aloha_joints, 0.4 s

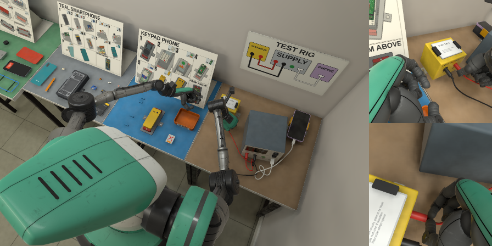R joints 38 9 -33 67 3 -95 132, 566 -160 837, 32 28 -91, -16 -93 -34, 0, tips 16 37 107, 19 53 108, 6 45 63, -10 42 56, -22 42 51. L joints 66 31 -87 68 122 -32 5, 541 -6 912, -33 -69 -65, -93 34 12, 13, tips 17 -27 107, 17 -67 108, 6 -43 73, -10 -40 66, -22 -39 59. Torso joints 343. Base. Camera -40 -231 1988, 40 20 -89, 38 -92 -4
[1.148, 0.540, -1.522, 1.186, 2.132, -0.552, 0.096, 0.14, 0.017, -0.027, 0.107, 0.017, -0.067, 0.108, 0.006, -0.043, 0.073, -0.010, -0.040, 0.066, -0.022, -0.039, 0.059, 0.663, 0.150, -0.579, 1.172, 0.060, -1.657, 2.297, 0.00, 0.016, 0.037, 0.107, 0.019, 0.053, 0.108, 0.006, 0.045, 0.063, -0.010, 0.042, 0.056, -0.022, 0.042, 0.051, 0.343, 0.000, 0.000, 0.000]

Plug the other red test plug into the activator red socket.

[1.146, 0.536, -1.520, 1.178, 2.134, -0.555, 0.091, 0.14, 0.017, -0.027, 0.106, 0.017, -0.067, 0.107, 0.006, -0.043, 0.074, -0.010, -0.040, 0.066, -0.021, -0.039, 0.059, 0.642, 0.162, -0.573, 1.217, 0.052, -1.661, 2.300, 0.00, 0.018, 0.043, 0.103, 0.020, 0.044, 0.104, 0.006, 0.044, 0.064, -0.011, 0.043, 0.056, -0.021, 0.041, 0.052, 0.343, 0.001, 0.000, 0.001]
